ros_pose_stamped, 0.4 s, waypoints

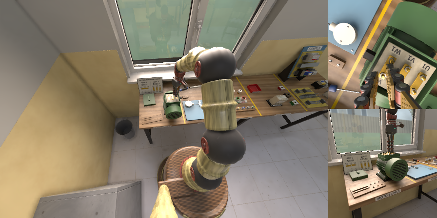R 632 10 209, -1 1 -100, -52 85 1, 14. Camera 46 185 950, 51 -6 -86, -11 -99 0
pose: {position: {x: 0.6323, y: 0.0097, z: 0.2086}, orientation: {x: 0.272, y: -0.962, z: -0.003, w: 0.002}}
gripper: {position: 0.0142}

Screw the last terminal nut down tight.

pose: {position: {x: 0.6335, y: 0.0109, z: 0.2084}, orientation: {x: 0.690, y: -0.724, z: -0.005, w: 0.002}}
